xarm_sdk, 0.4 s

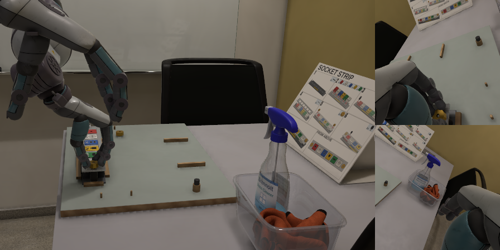R 613 -323 312, 0 0 -100, 100 0 0, 119, tips 21 -14 152, 30 130 154, 6 130 155. L 657 27 80, 0 0 -100, -88 -48 0, 14, tips 22 -40 153, 33 -75 154, 9 -74 154. Base. Camera 638 -946 487, 24 92 -31, 97 -24 5
right.set_servo_cartesian([613.2, -323.5, 312.2, -180.0, -0.1, 90.0])
right.set_gripper_position(850)
right.move_thumb(21.3, -13.6, 151.9)
right.move_index(29.9, 129.6, 153.6)
right.move_middle(5.7, 130.3, 154.5)
left.set_servo_cartesian([656.9, 27.4, 79.9, -179.8, -0.2, -61.2])
left.set_gripper_position(102)
left.move_thumb(22.3, -39.7, 152.7)
left.move_index(33.4, -74.8, 154.1)
left.move_middle(8.6, -74.0, 154.1)
base.move(0.0, 0.0, 0.0)

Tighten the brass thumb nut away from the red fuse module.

right.set_servo_cartesian([613.4, -323.3, 312.6, -180.0, 0.0, 90.0])
right.move_thumb(21.2, -13.5, 151.9)
right.move_index(30.0, 129.5, 153.6)
right.move_middle(5.7, 130.2, 154.5)
left.set_servo_cartesian([657.8, 28.3, 80.5, -179.8, -0.8, -105.9])
left.set_gripper_position(3)
left.move_thumb(23.6, -61.7, 144.9)
left.move_index(31.4, -63.8, 150.4)
left.move_middle(8.6, -63.6, 149.3)
base.move(0.1, -0.1, 0.0)
